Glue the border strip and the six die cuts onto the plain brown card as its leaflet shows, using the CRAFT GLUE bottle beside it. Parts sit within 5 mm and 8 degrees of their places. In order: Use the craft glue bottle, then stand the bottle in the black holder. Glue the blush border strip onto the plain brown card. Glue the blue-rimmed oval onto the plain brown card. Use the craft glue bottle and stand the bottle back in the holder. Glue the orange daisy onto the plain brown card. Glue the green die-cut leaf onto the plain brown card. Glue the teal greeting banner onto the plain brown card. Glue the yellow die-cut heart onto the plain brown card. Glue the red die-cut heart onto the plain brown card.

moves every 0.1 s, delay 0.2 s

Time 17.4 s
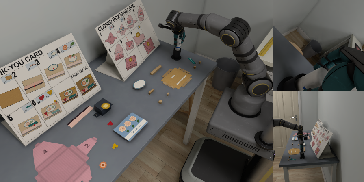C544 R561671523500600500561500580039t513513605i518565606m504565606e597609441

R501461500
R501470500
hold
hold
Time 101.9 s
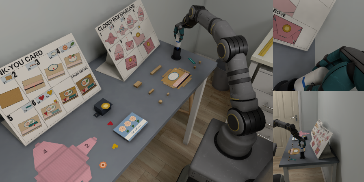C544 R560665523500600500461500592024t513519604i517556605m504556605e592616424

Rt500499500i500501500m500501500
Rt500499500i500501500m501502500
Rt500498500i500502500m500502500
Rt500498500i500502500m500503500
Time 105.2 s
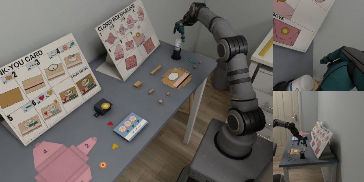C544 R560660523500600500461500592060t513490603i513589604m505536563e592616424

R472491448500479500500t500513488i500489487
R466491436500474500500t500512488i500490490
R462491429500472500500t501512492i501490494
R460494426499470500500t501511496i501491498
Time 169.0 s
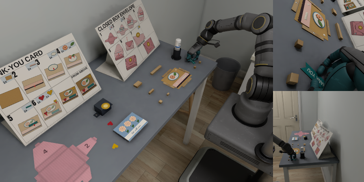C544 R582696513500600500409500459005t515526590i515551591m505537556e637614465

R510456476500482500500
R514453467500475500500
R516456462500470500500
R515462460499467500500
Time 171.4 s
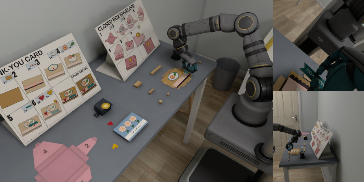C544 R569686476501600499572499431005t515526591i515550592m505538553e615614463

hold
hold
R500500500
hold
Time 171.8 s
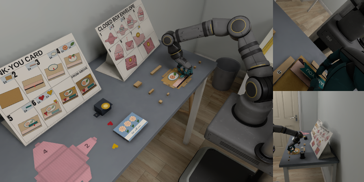C544 R566691476500600500579500439005t515526591i515550592m505538553e611617464

R500501500501500499500
R500504499503499498500
R499507499504499497500
R499509499504499496500
R500508499503499497500t500504498i501496498
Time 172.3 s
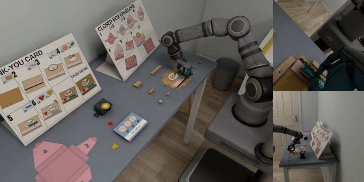C544 R566692476501600502580500440005t515526591i515550592m505538553e611617464

R500505500t500501500i500499500
Rt500499500i500501500
Rt500498500i500502500
R500501500t500497500i500503500
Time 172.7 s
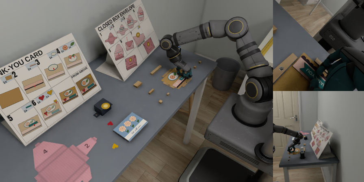C544 R566695476504600505580500440005t515526591i515551592m505538553e609618464

Rt500496501i500503500
R500500500t500496500
Ri499502500
hold
Rt500500501
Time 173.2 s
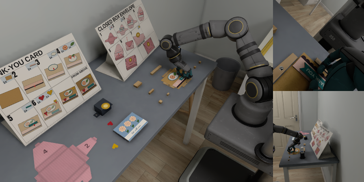C544 R566695476504600506580500440010t515523590i515554591m505538553e609618464

R500498500499500501500t500501500
R501496501496500504500
R501495501495500505500t500505500i501496501m500499510
R501495501t500505500
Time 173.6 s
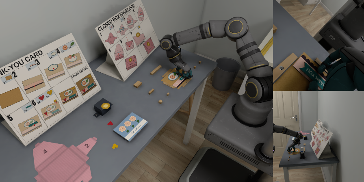C544 R565695476504600505580500441012t515522591i515555591m505538553e609618464

R500496500498500501500i501495500
R500497500499500500500t500503500i500496500
R500499500
R500501501t500502500i500499500
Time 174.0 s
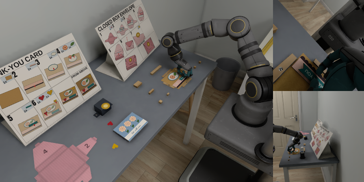C544 R566693476500600501580500441004t515527591i516550592m505537562e611617464

R500504501t500503500
R500505501t500500499i500498499
R500505500t500501500i500500499
Rt500501500
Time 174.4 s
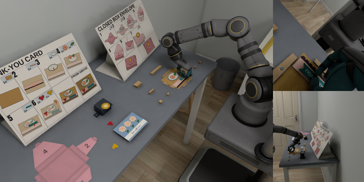C544 R565694476500600500580500441001t515529591i515548592m505537563e610618464

Ri500501501
Rt500501499i500499500
Rt500504498i500496498m500500498
Rt501506497i501494497m500500497
R500499500500501500500i501495498m500500498
R497488496500504500500t500499500i500501500
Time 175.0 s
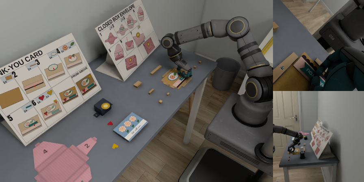C544 R566695476500600500580500441000t515531589i516547590m505537562e610618464

R491476489500509500500t499492502i498509502m500500501
R479465474500520500500t499487502i498514502m500500502
R468462460500531500500t499488503i498512502e498487489
R458463448500540500500
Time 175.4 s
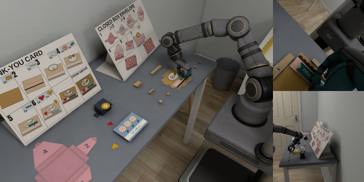C544 R565692475500600500578500437000t515532589i516546590m505537560e610617464

R453466442499546500500t500497500
R450472438499549500500
R449478436499550501500
R449484435499550501500
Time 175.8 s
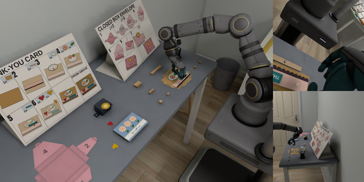C544 R553679459500600501547501412014t514520591i514558592m505537562e610612459

R449488435499551501500
R449492435499551501500
R449496436499551501500
R450499438499550501500
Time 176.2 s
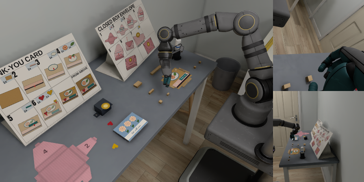C544 R536673437501600501491501400015t514520590i514558592m505537562e609605451

R452501441499547501500
R457503447499542502500
R462504453500537502500
R467505459500533502500
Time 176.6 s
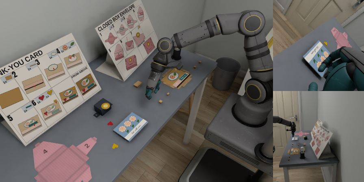C544 R520673416502600501438502422015t514520590i514558592m505537562e606599439

R470505462500530502500
R473506466500527502500
R475507469500524502500
R477509472500522501500
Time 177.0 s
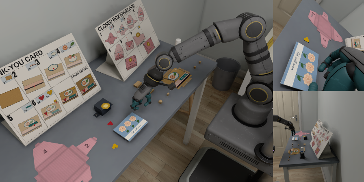C544 R508674401502600500412501453015t514520590i514558592m505537562e601597427

R478510473501522501500
R477512472501523501500
R475515469501524501500
R472519466501526501500
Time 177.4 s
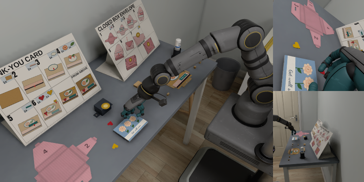C544 R500677390501600499402501478015t514520590i514558592m505537562e595598415

R471522464501528501500
R472523466501527501500
R476521470501524502500
R484514481501516502500
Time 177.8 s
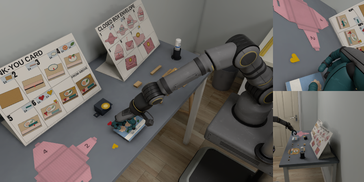C544 R492683379502600499400502508015t514520590i514558592m505537562e587606400

R492507490
hold
hold
hold
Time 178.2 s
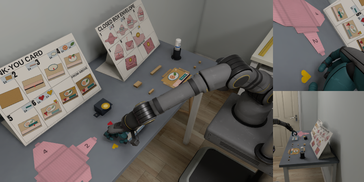C544 R486689371500600499404500529015t514520590i514558592m505537562e582616389

R497510498t500498500i500502500
R495518497500499500500
R495520497i500501500
R497514499500499500500
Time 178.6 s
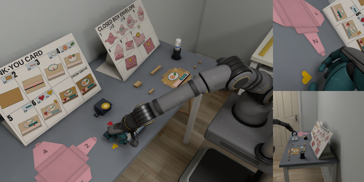C544 R485689370500600500404500529015t514520590i514559592m505537562e582616388

R499508500
R500506501
R501504501
hold
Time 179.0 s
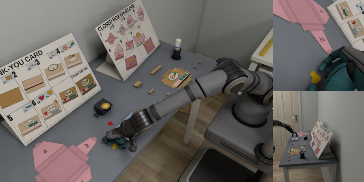C544 R484695369500600500404500528017t514518590i514560592m505537562e580620387

hold
Rt500503500i500498500
Rt500505500i500496500
Ri500496501
Ri500496501
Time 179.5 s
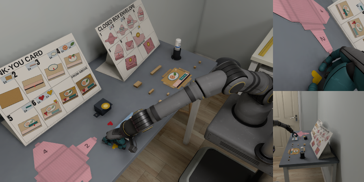C544 R484696369499600500404500528016t514520590i514559591m505537562e580620387

Rt500502500i500496501
Rt500502500i500496500
R501502500t500502500i500496500
Rt500499500i500499500
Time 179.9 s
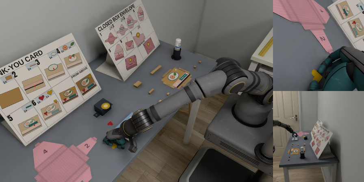C544 R484696369499600500404500528009t514524590i515554591m505537562e580620387

Rt500502499i500496499m500500499
Rt501506497i501493497m500500497
Rt501507497
Rt501508497i502492497m500500497
Rm500500497
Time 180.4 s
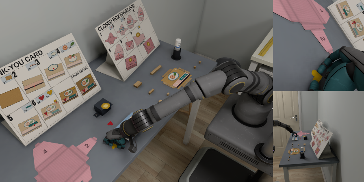C544 R484696369500600500404500528009t514524590i515554591m506537561e580620387

Ri501491497
Rm500500497
hold
hold
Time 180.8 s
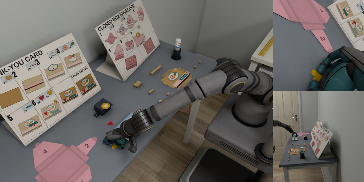C544 R484696369500600500404500528009t515524590i515554591m506537557e580620387

R501497501m500500498
R502491502
R505479508500504500500
R510468516500510500500m500501499
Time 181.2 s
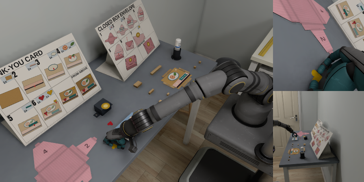C544 R484695369500600500404500528009t515524590i515553592m506537554e580620387

R518460529500518500500
R526458541500525500500
R531459549500530499500
R533462552500532499500
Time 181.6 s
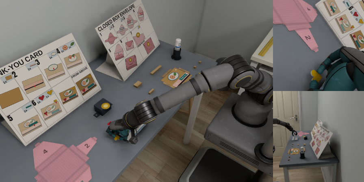C544 R488685375500600500409500540009t515524591i515553592m506538553e584614388

R533469553500533499500
R533475553500533500500
R533481553501533499500
R533485553501533499500
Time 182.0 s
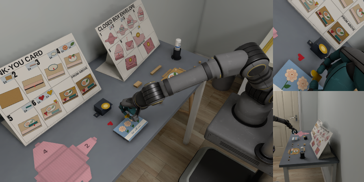C544 R498673392499600499429500570009t515524591i515553592m506538553e592605391

R533489553501533499500
R533491553500533500500
R534494553500533499500
R534495554500533499500
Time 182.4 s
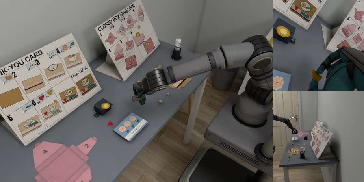C544 R508668410500600500460500592009t515524591i515553592m506538553e597601394

R534497554500533499500
R533499553501532500500
R533502552501532500500
R533503552500532499500
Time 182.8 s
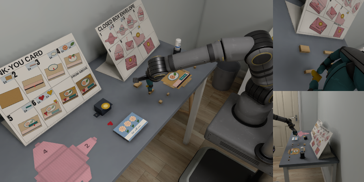C544 R519667428500600499497501600009t515524591i515553592m506538553e598598398

R533505553500533499500
R533507553500533499500
R533509552500532500500
R533511552500532500500
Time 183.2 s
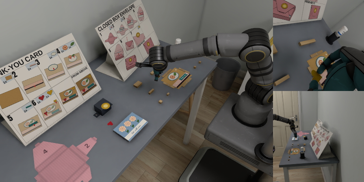C544 R530668446500600500534500594009t515524591i515553592m506538553e597599401

R533514552500532500500
R533518552500532500500
R533524552500532500500
R533530552500532500500
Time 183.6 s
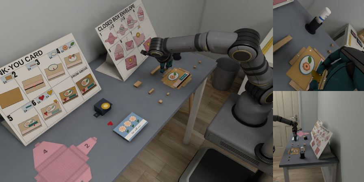C544 R540672463500600500567500574009t515524591i515553592m506538553e591601406

R533536551500531500500
R531538549500530500500
R527534542501526500500
R521527533501520500500
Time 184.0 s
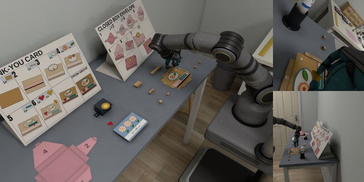C544 R551683481500600500589500545009t515524591i515553592m506538553e583608414

R513517520500512500500
hold
hold
hold
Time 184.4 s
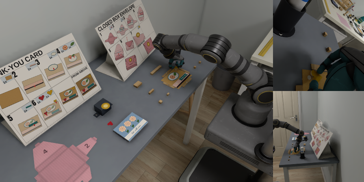C544 R557692491500600500597500524009t515524591i515553592m506538553e577617424

hold
hold
hold
R500499501
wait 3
R500506500500499500500t500508497i502491495
R500511500t499506498i501493497
R500511499t500502499i501498499
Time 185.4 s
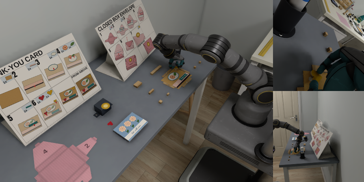C544 R557692492500600500597500523009t515524591i515553592m506538553e577617425

R500507500500499500500t500499500i500501500
Ri500502500
Rt500497500i499503500
Ri499504500m500499503
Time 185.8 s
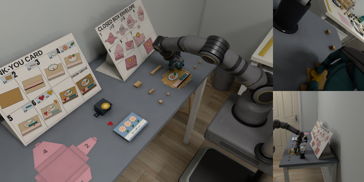C544 R557695492500600500597500524009t514524591i515553592m506538553e576618425

Rm500499506
hold
Rt500499500i500501500
hold
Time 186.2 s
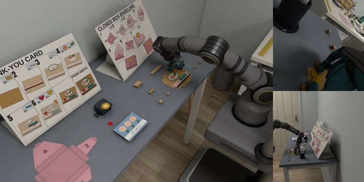C544 R557695492500600500597500525013t514521591i514557592m506537556e576618425

R500498501i500501500
R501497501
R501495501t500503500i500497500m500500504
R501495500t501505500i501495500
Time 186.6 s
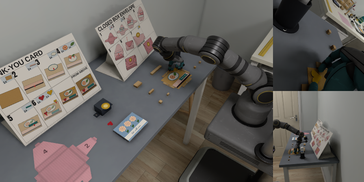C544 R557695492500600500597500525014t514521591i514558592m506537559e576618425

R500495500i501495500
Ri500495500
Rt500502500i500497500
R500501500
